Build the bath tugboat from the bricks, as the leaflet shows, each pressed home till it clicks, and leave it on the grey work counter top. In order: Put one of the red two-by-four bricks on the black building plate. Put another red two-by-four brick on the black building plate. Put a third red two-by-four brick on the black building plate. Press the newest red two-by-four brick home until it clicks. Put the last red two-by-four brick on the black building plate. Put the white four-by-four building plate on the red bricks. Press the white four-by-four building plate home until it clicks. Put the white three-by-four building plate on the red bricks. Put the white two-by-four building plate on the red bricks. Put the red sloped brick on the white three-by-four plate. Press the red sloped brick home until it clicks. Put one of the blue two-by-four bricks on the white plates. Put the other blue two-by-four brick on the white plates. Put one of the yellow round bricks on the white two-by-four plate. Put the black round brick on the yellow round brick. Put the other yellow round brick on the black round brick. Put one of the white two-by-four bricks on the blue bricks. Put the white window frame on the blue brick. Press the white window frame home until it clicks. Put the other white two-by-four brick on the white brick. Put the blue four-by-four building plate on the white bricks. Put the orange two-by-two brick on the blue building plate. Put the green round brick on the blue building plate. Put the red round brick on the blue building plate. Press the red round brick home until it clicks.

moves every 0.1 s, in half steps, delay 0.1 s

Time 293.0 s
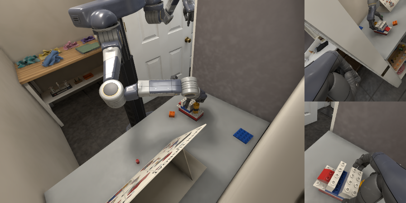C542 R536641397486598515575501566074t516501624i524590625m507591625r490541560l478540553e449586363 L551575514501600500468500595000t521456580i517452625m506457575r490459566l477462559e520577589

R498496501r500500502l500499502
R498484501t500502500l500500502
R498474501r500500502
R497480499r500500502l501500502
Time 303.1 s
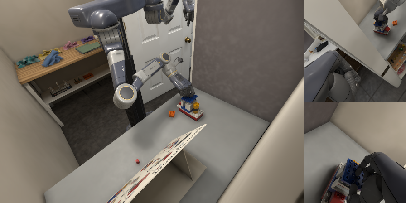C542 R529636404512598485565480426011t517528607i518564608m507545563r490542556l478542551e456597371 L551575514500600500468500595000t521456580i517452625m506457575r490459566l477462559e520577589

R496500501
hold
R497500499
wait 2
R499502498502508506500
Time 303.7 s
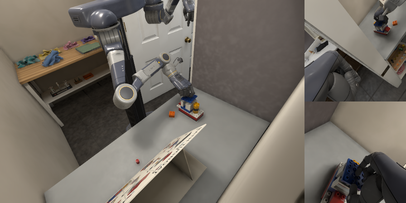C542 R529636404512598485565480426011t517528607i518564608m507545563r490542556l478542551e456597371 L551575514500600500468500595000t521456580i517452625m506457575r490459566l477462559e520577589

R500506496503514514500
R501508497503512512500
R499508498
R497508499
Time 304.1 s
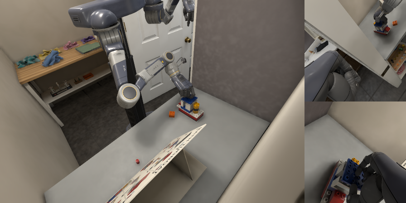C542 R529638403504599486560486421011t517528607i518564608m507545563r490542556l478542551e460599373 L551575514500600500468500595000t521456580i517452625m506457575r490459566l477462559e520577589

R497506499
hold
hold
hold
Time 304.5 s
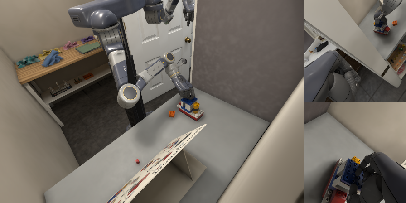C542 R529639403504599486560486421011t517528607i518564608m507545563r490542556l478542551e459599373 L551575514501600500468500595000t521456580i517452625m506457575r490459566l477462559e519577589

R498504501t499504498i501493496r499501499
R498510501
R498516501
R497522499
R497528499
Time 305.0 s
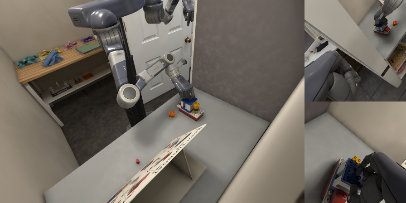C542 R529640403505599485559485421011t517528606i518565606m507545563r490543556l478542551e459600373 L550575514501600500468500595000t521456580i517452625m506457575r490459566l477462559e520577589

R498534501t501505498i501493499
R498540501e496506501
R498546501e496506501
R498544501
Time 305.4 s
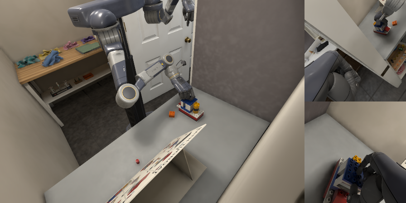C542 R529641403507598484559483421012t517529605i518567604m507545563r490543556l478542551e458600373 L550575515501600499468501595000t521456580i517452625m506457575r490459566l477462559e520577589

hold
hold
R499518498t501506499i501490501r500500501l500500501
R499500498t501507498i501490500m500500501
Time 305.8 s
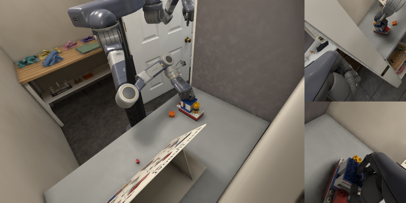C542 R529641403507598483559482421012t517529605i518567604m507545563r490543556l478542551e458600373 L550575515501600499468501595000t521456580i517452625m506457575r490459566l477462559e520577589

R498498501t500503499i500497500m500500501
Rt500500498i500502498m500500499r500500499l500500499
Rt500498499i500504498m500500499
Rt499497499i499505499
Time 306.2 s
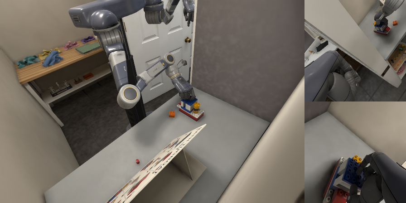C542 R529641403504599485560486421012t517528605i518566604m507545563r490543556l478542551e459600373 L551575514500600500468500595000t521456580i517452625m506457575r490459566l477462559e520577589

Rt499496500i499505500
Rt499494501i499503502m500499505r500498503l501498502
Ri499502503m500499506r500497503l501498503
R499496498r500498503l501498503
